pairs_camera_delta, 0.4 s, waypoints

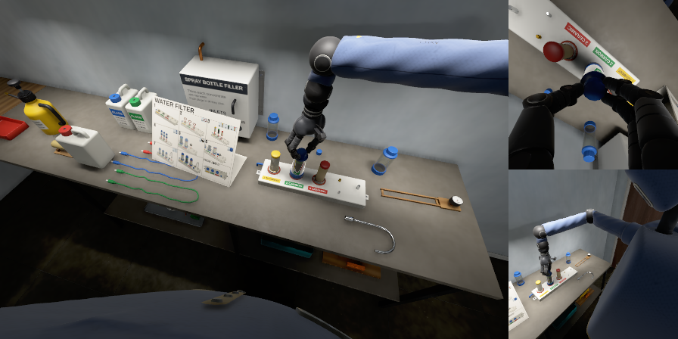R 186 -72 847, 0 61 79, -95 25 -19, 28, tips 0 -26 176, 15 25 177, -15 25 177. Base. Camera 822, 0 -61 -80

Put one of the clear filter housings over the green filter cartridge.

position x=+1 y=+5 z=+2 rotation rx=+0.2 ry=+25.5 rz=+33.0 grip=-15 thumb thumb_x=+0 thumb_y=+18 thumb_z=-6 index index_x=+0 index_y=-12 index_z=-4 middle middle_x=+0 middle_y=-14 middle_z=-4 | base forward=+0 left=+0 turn_left=+0.0
